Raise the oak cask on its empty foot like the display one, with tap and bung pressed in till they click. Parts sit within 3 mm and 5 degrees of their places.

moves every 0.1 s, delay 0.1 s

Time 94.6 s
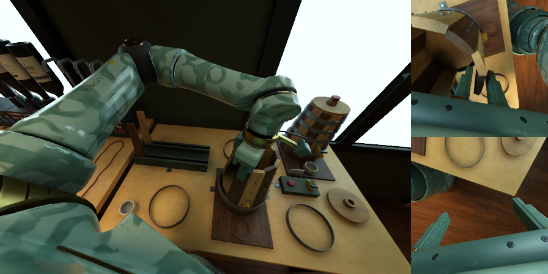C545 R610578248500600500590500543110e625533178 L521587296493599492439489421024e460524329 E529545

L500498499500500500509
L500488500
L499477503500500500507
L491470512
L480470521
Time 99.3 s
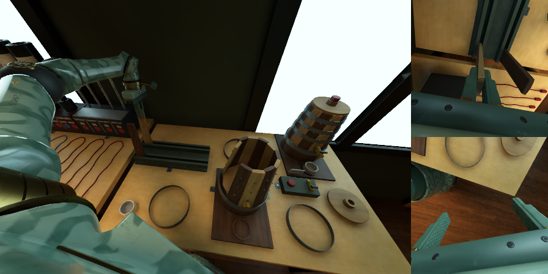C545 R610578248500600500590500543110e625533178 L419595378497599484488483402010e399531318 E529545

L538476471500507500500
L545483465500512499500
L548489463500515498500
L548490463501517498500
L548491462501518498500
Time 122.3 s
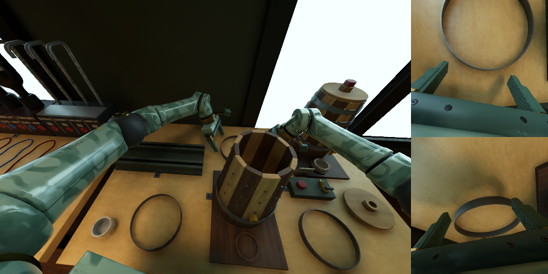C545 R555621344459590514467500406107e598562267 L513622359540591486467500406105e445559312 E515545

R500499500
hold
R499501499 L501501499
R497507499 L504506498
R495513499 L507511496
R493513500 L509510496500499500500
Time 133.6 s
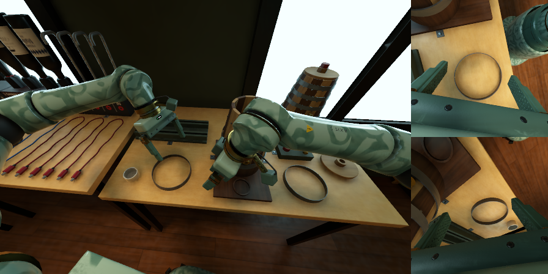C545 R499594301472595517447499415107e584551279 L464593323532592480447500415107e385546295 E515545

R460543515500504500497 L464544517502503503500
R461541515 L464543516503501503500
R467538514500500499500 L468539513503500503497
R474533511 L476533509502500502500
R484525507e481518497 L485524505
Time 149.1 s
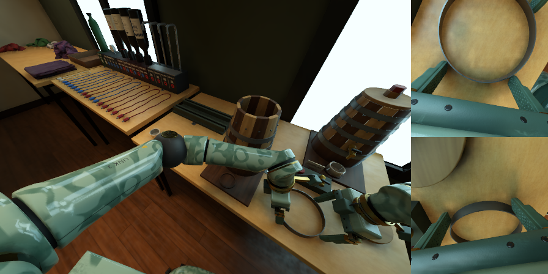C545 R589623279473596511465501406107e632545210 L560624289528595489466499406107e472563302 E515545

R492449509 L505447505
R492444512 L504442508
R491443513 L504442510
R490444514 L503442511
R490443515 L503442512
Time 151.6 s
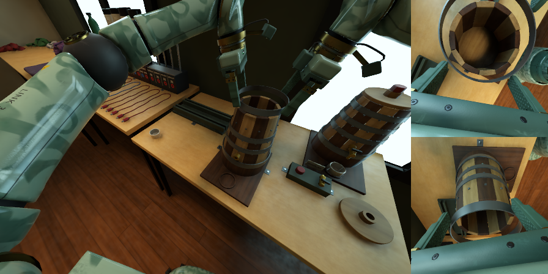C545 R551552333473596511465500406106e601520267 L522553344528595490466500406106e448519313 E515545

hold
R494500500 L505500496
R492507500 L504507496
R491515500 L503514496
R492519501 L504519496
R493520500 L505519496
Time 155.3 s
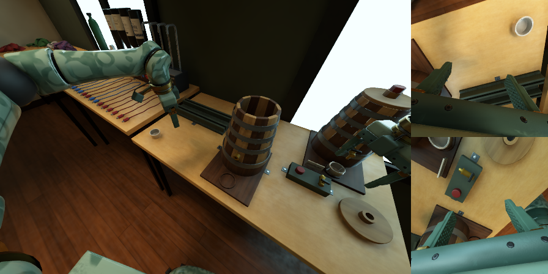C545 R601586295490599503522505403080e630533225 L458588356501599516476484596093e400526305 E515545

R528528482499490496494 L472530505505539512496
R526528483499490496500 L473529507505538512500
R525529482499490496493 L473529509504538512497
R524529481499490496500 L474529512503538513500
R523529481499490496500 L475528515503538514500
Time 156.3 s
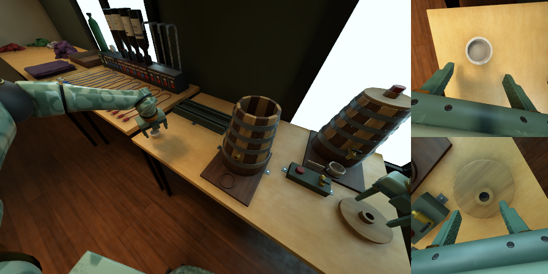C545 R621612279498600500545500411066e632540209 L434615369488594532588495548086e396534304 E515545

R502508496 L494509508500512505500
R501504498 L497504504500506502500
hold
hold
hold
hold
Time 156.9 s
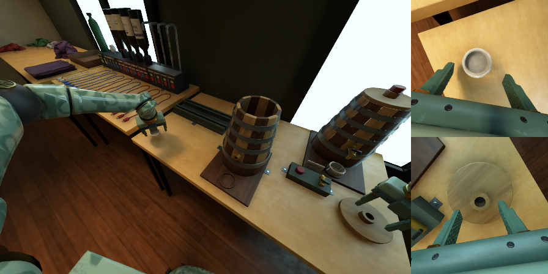C545 R622615278498600500545500411064e632541208 L432618372487594533593500538086e397535304 E515545

hold
R504507500500501499492 L495505503500500500487
R508514500500501498486 L491511507500500500480
R506518500 L492515508
R503516500 L496514506
R500510499 L498509502500500500500
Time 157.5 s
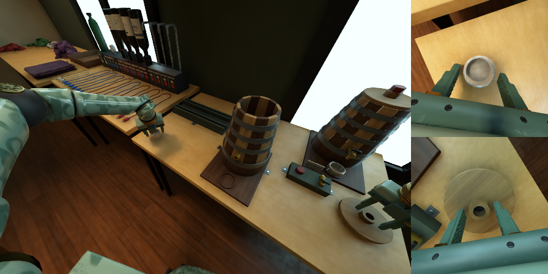C545 R624621278500600499544499410050e632542210 L430623375487594532593500538066e398539305 E515545

R500503500501500499460 L499503501500500500483
R500499500500500499460
R500499499500500500490 L500499499
R500499500500500500490
R499497499500500500490 L500498499500500500495
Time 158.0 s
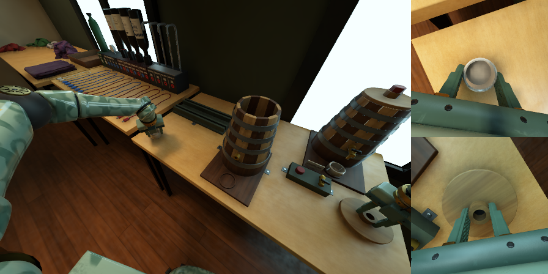C545 R624622278500600500544500410033e632542210 L429624375487594532593500538052e398539305 E515545

R498489500 L502493498
R496478503 L506487494
R488466509 L516486486
R479457515 L525488477
R472453520 L532491471
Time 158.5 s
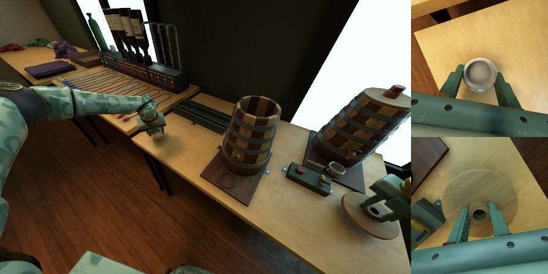C545 R619610281501600500544499410033e632540212 L436619370487594532593500538052e398536305 E515545

R470453522e498485525 L535492467499501500500
R468453523 L536492465499505500500
R468453524 L536492464499508500500e507490503
R467455523 L535492464499509499500e510489504
R467455524501501500500 L535492463499509499500e510491504
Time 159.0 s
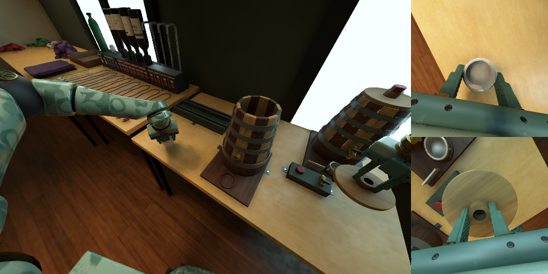C545 R603585294501600499544499410033e630531226 L454615352490594533596500529052e401531307 E515545

R466457524501504500500 L535492464499509500500
R465457524500507501500 L536492464500510500500
R465459525500512501500 L536493465500510500500
R464460526500515500500 L537494467500510499500
R462462526501517500500 L539496468499510499500
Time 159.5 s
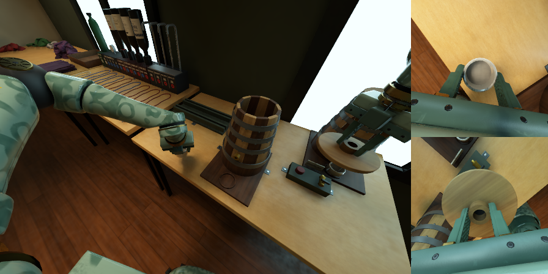C545 R584564307500600499529499404033e620520245 L473611334496594534599500512052e411528310 E515545

R460464527501518500500 L540497469499510500500
R459467528501517500500 L542499472500509500500
R457469530501516500500 L544501474501509500500
R456475531501513500500 L545503476500509499500
R454480531500509500500 L545504477500509499500
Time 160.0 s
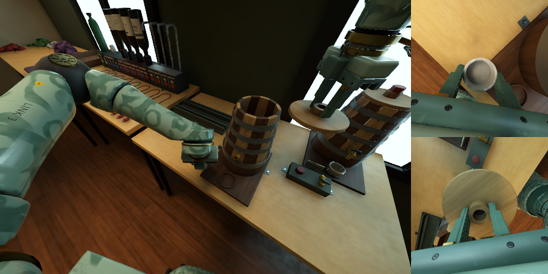C545 R562547322501600499499499400033e601509263 L496612320501594534600501495052e432528315 E515545

R453489532 L543506480500506499500
R454497531501501500500 L540507483500503500500
R459505528 L534507486
R467511522 L527507488
R479513514 L518506492
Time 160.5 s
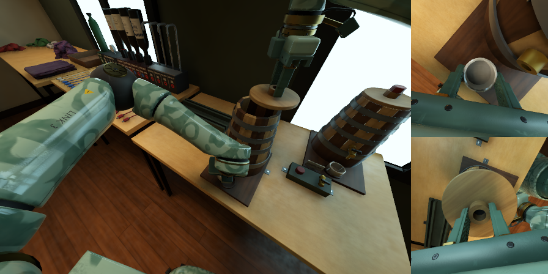C545 R539547337501600499495499400033e576508276 L516616311503594534599501489052e452532314 E515545

R488511509 L511505495
L505502498
hold
R500499499 L500499500
hold
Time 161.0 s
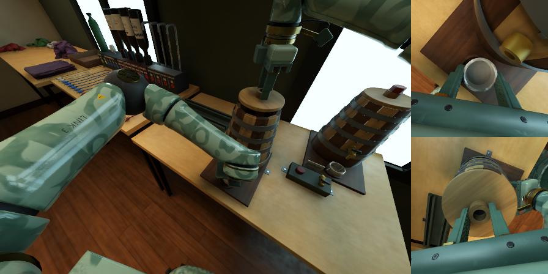C545 R537550339501600500495500400033e573510278 L518617311503594534599500489052e455534313 E515545

R500500499
R500504498 L497502499500500499500
R499507497 L495505499
R499508497 L495506499
R499507498 L498505499
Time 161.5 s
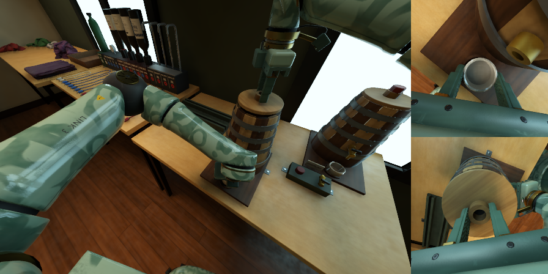C545 R536552339501600500495500400033e574512278 L517619311504594534599499489052e454535314 E515545

R500507499 L499505499
R500505499 L500505500
R500503499
hold
hold
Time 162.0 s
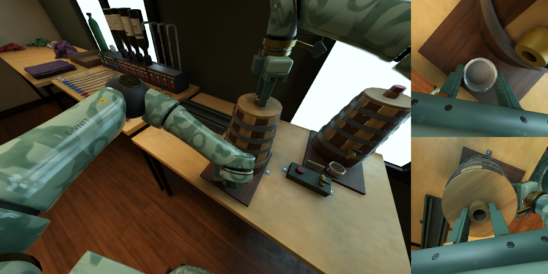C545 R537555338501600500496500400033e575513279 L517621311504594534599499489052e454536314 E515545

R499500499500500500521 L500499499500500500518
hold
hold
hold
R500493500 L499494498
R500482500e494493499 L499484494
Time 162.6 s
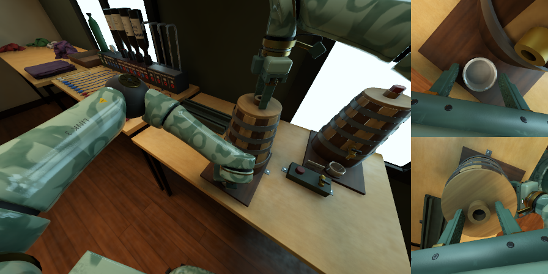C545 R536555338501600499496499400054e575513279 L517621310504594534599499489070e454536314 E515545

R508476495 L491474493
R524478489 L477467496499499500500
R540490482501497499500 L462468502496494499500
R551504477502491498500 L450472508493487497500e435488503
R553518473502484497497 L442476511490481496500e427494497
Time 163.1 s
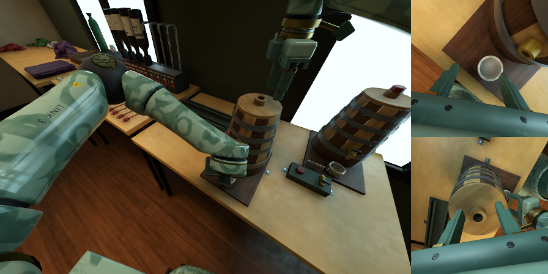C545 R548547333501600501499501400054e588509272 L505607309504595531600497495070e436526315 E515545

R550527471503480496500 L439479511488478496500e424497490
R545535470503477496500 L438480509488477497500
R539542470503477495500 L438481508488477498500
R533547471502477495497 L437481507488477499500
R528550471502477494500 L436482505488477500500
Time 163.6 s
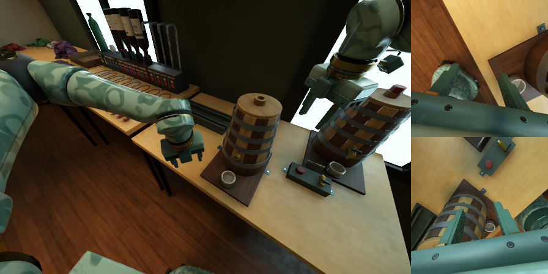C545 R572564319507599509536506407048e614520255 L474596314502599513594494534070e399525304 E515545

R526553472502476494500 L435482503490480501500
R524552475502477494500 L437483501493487501500
R526553476502477493496 L436482501496492501500
R529552478502478493500 L437480504
R530548481501482494500 L442480506
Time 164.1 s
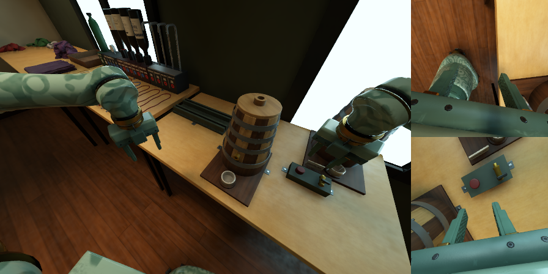C545 R586592306512598517572503431044e626533238 L441586315502600500582499557070e373528282 E515545

R529541485500488496500 L449482506
R523531489500494498500 L460487505
R516521494 L472491503
R509512497 L483495502
R504505499
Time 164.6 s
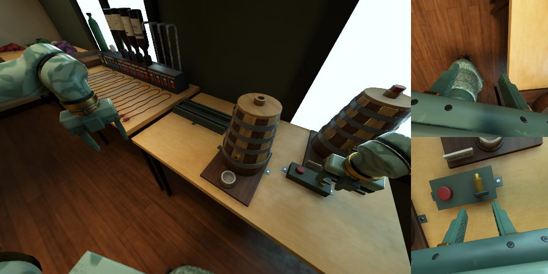C545 R598610300514597520582500443044e629539230 L421579318501600500582499557070e366532270 E515545

hold
R500499500
hold
hold
R501507502500500500487
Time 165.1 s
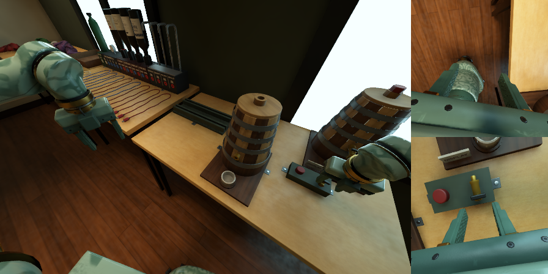C545 R599610300514597520582500443044e629539230 L420579318501600500582500557070e366532270 E515545

R502514504500501500483
R503518504
R502517503
R502514503
R502510503
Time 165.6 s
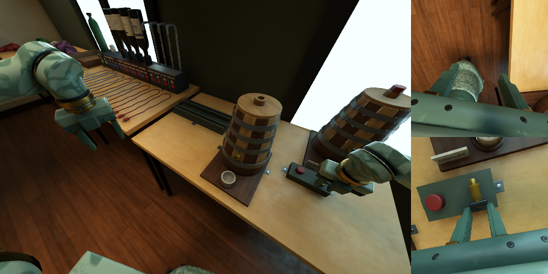C545 R600618302514597519581500442027e628542232 L420579318500600500582500557070e366532270 E515545

R502505502
R501502500501500500473
hold
hold
hold
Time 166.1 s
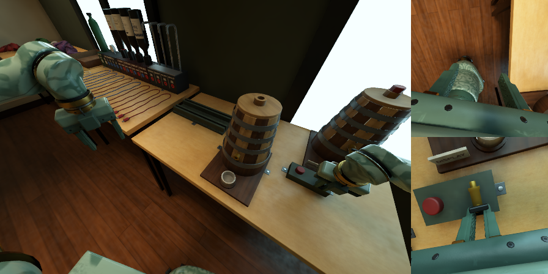C545 R600620302514597520581500442015e628543232 L420579318501600500582500557070e366532270 E515545

R500499500
R500495499
R500490499
R500487499
R499485499
R492482500
R482479500
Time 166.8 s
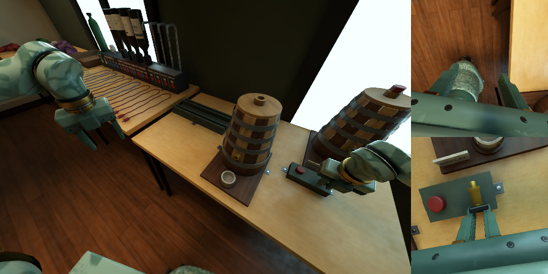C545 R600614302514597520581500442015e629541231 L420579318500600500582500557070e366532270 E515545

R464481499499500499500
R450486498498500498500
R443490496496499498500
R442491493495499497500
R442492490495500497500
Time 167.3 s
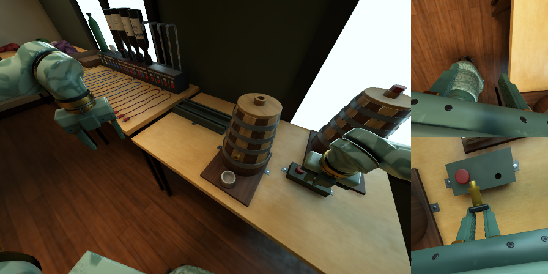C545 R578606301517597517582496442015e621537248 L420579318500600500582500557070e366532270 E515545

R442491488495500497500
R442491489496500498500
R443491491497500498500
R442491498498500499500
R442492504e453502534
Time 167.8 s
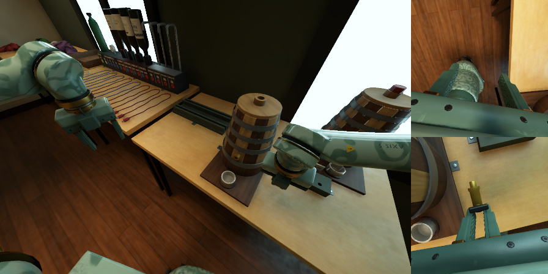C545 R547602296523597510581487443015e600534271 L420579318500600500582500557070e366532270 E515545

R442493511
R445495515
R453496516
R462497515
R474498513
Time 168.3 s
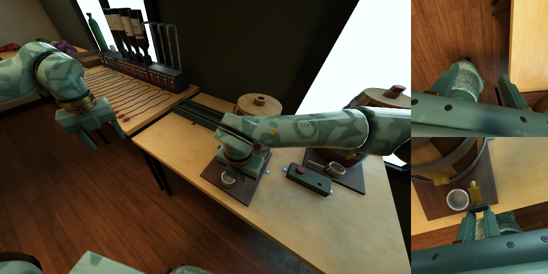C545 R520600302523597509581486443015e576534283 L420579318500600500582500557070e366532270 E515545

R484499510
R494500506
R499500502
hold
hold
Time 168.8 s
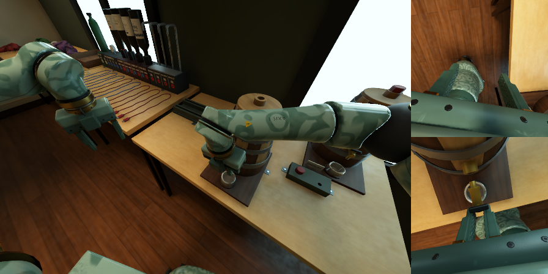C545 R513600305522597509581487443015e571535284 L420579318501600500582500557070e366532270 E515545

hold
hold
R501499500
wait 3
R503499503502500500500
R506499506503500500500
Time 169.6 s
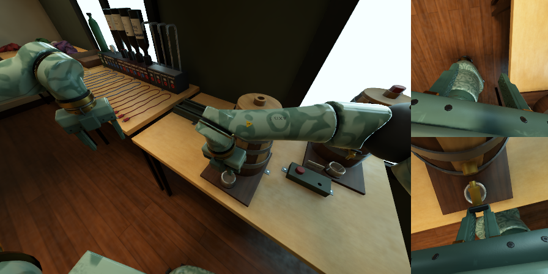C545 R514599306522597510581487443015e572534284 L420579318501600500582500557070e366532270 E515545

R507499507e507503499
R505499506501500500500
R503499503
R501499501
hold
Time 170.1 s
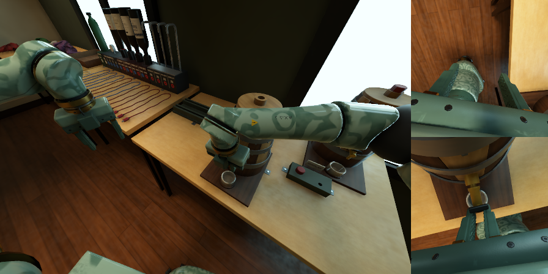C545 R516599308522597512581489443015e574535283 L420579318501600500582500557070e366532270 E515545

hold
R501499502
R503498504
R505499506
R505499507501500500500
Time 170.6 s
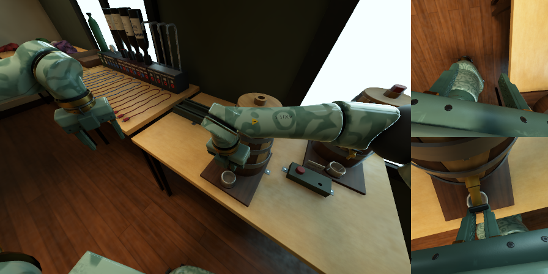C545 R517599309521597511581488443015e574535283 L420579318501600500582500557070e366532270 E515545

R507499509
R508500510
R507500510
hold
hold
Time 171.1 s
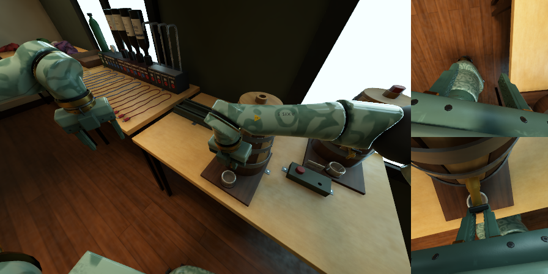C545 R518598310521597510582489443015e575535284 L420579318501600500582499557070e366532271 E515545

R504502505
R502502502
R500502499
R498501497
hold
hold
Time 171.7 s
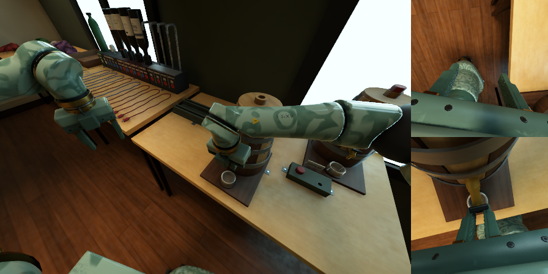C545 R517599309522597513581489443015e574534283 L420579318501600500582500557070e366532270 E515545

hold
R499500498499500501512
hold
hold
R500499499500500500500
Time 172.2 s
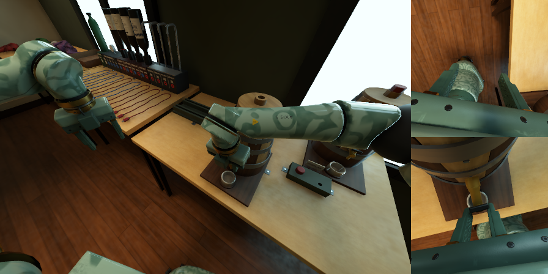C545 R516599309522597512581489443027e574534283 L420579318501600500582500557070e366532270 E515545

R499494498500500500505
R496485496
R496475492500501501504
R501468486501504502500
R515471480501510503500
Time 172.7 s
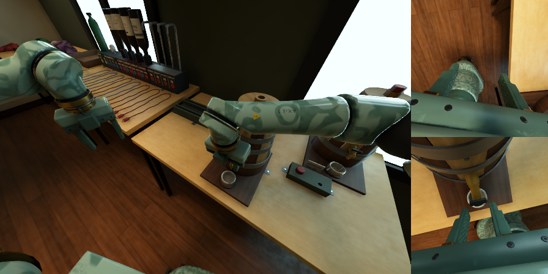C545 R515592307521597512581490442036e575529282 L420579318501600500582500557070e366532270 E515545

R534482474501516505500e541501485
R548495474501521507505
R555507480500522507500
R556514490500522507504
R556520499500522506500
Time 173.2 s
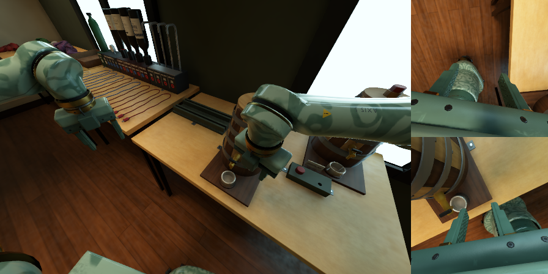C545 R536587296514599508559499419045e601533270 L420579318501600500582500557070e366532270 E515545

R554522507499522506500
R552523514499522506500
R551522520499522505505
R550521523499521505500
R548520526498520505500
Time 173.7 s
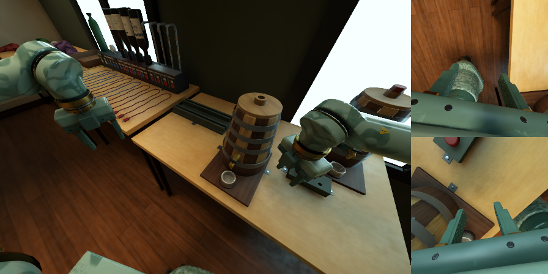C545 R566600304504600503519502402050e617543253 L420579318501600500582500557070e366532270 E515545

R548520528498520504500
R543519526499516503500
R536519522500509502500
R526516517500503500503
R516514511
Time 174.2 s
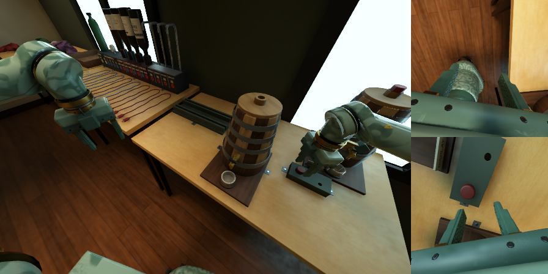C545 R587610316499600499496499400051e618548251 L420579318501600500582500557070e366532270 E515545

R507509506
hold
hold
hold
hold
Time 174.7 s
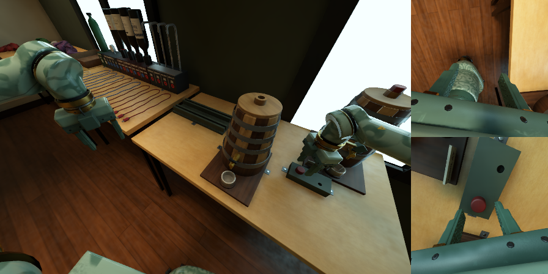C545 R588612318499600500496500400053e618549252 L420579318501600500582500557070e366532270 E515545

hold
R500508500501500500494e499509499
R500517501501500500489
R500519500
R500515500
R499508500500500499500
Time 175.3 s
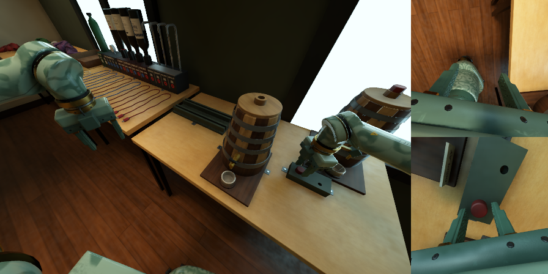C545 R588619318499600500496500400042e617553252 L420579318501600500582500557070e366532270 E515545

R499502500500500499460
R500500500500500500460
R500500499500500500490
R500500499500500500490
R500498499500500500490
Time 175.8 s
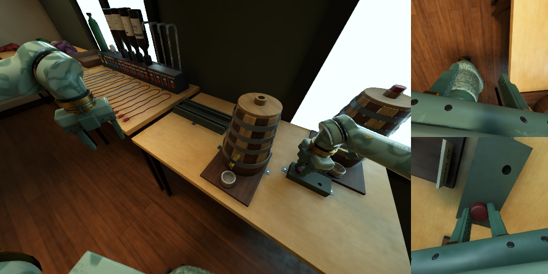C545 R588620318500600500496500400028e617554252 L420579318501600500582500557070e366532270 E515545

R500489500
R498476501
R494460503
R489449505
R485443507
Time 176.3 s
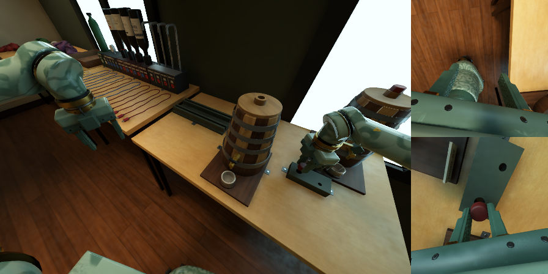C545 R587608319500600501496501400028e617546253 L420579318500600500582500557070e366532270 E515545

R482442508
R480441509
R479443510
R477444511
R475444511
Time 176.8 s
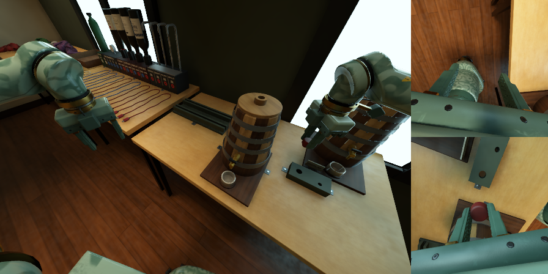C545 R577578324500600500496500400028e610529261 L420579318500600500582500557070e366532270 E515545

R472446511
R470447512
R466450512
R462454513
R456462515e455480519
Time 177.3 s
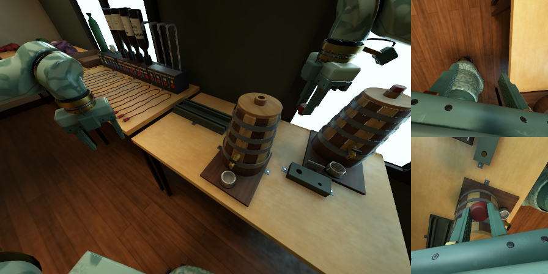C545 R561550330500600500496500400028e593511270 L420579318500600500582500557070e366532270 E515545

R452472516e450484519
R455489514e457494516
R461503512e466503513
R474510508e480508509
R487512504e493508505
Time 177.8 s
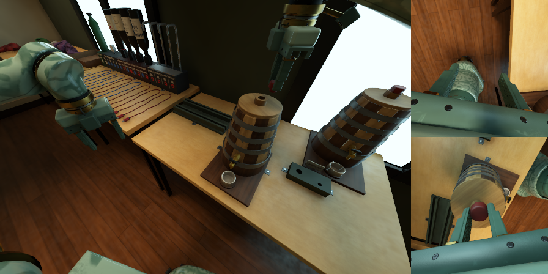C545 R539543338501600500496500400028e573509278 L420579318500600500582500557070e366532270 E515545

R496507501
R499502499500500501500
hold
hold
R501504501
